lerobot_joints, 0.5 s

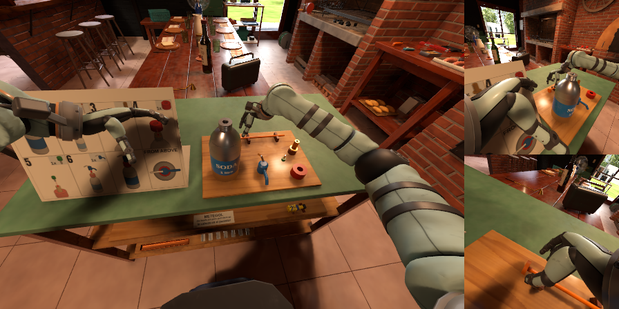R joints 73 48 -43 83 88 -79 76, 656 -131 69, -14 41 -90, 99 -1 -16, 31, tips 13 9 104, 13 69 105, 5 37 63. L joints 56 71 -19 122 116 -66 72, 471 115 221, -26 -70 -66, -94 35 0, 81, tips 13 24 95, 17 -102 96, 4 -104 97. Torso joints 156. Base. Camera 206 -12 463, 64 -12 -76, -14 -99 4
{"right_j1.pos": 72.6, "right_j2.pos": 48.0, "right_j3.pos": -42.9, "right_j4.pos": 83.2, "right_j5.pos": 87.8, "right_j6.pos": -79.4, "right_j7.pos": 76.0, "right_grip.pos": 39, "right_thumb_x.pos": 12.5, "right_thumb_y.pos": 9.2, "right_thumb_z.pos": 104.4, "right_index_x.pos": 12.6, "right_index_y.pos": 69.3, "right_index_z.pos": 105.2, "right_middle_x.pos": 5.1, "right_middle_y.pos": 36.8, "right_middle_z.pos": 62.7, "left_j1.pos": 56.1, "left_j2.pos": 70.6, "left_j3.pos": -19.3, "left_j4.pos": 122.3, "left_j5.pos": 116.0, "left_j6.pos": -65.7, "left_j7.pos": 72.1, "left_grip.pos": 100, "left_thumb_x.pos": 13.2, "left_thumb_y.pos": 24.0, "left_thumb_z.pos": 95.0, "left_index_x.pos": 17.4, "left_index_y.pos": -102.2, "left_index_z.pos": 95.9, "left_middle_x.pos": 3.6, "left_middle_y.pos": -103.5, "left_middle_z.pos": 97.1, "t1.pos": 156.0, "forward.pos": 0.0, "left.pos": 0.0, "turn_left.pos": 0.0}

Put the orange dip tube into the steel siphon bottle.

{"right_j1.pos": 69.9, "right_j2.pos": 45.6, "right_j3.pos": -44.3, "right_j4.pos": 83.5, "right_j5.pos": 82.9, "right_j6.pos": -76.1, "right_j7.pos": 76.6, "right_grip.pos": 39, "right_thumb_x.pos": 12.3, "right_thumb_y.pos": 9.1, "right_thumb_z.pos": 104.4, "right_index_x.pos": 13.1, "right_index_y.pos": 69.8, "right_index_z.pos": 105.3, "right_middle_x.pos": 5.9, "right_middle_y.pos": 36.7, "right_middle_z.pos": 62.2, "left_j1.pos": 56.1, "left_j2.pos": 70.6, "left_j3.pos": -19.3, "left_j4.pos": 122.3, "left_j5.pos": 116.0, "left_j6.pos": -65.7, "left_j7.pos": 72.1, "left_grip.pos": 100, "left_thumb_x.pos": 13.1, "left_thumb_y.pos": 24.2, "left_thumb_z.pos": 94.8, "left_index_x.pos": 17.3, "left_index_y.pos": -102.2, "left_index_z.pos": 95.8, "left_middle_x.pos": 3.3, "left_middle_y.pos": -103.8, "left_middle_z.pos": 97.0, "t1.pos": 156.0, "forward.pos": 0.0, "left.pos": 0.0, "turn_left.pos": 0.0}
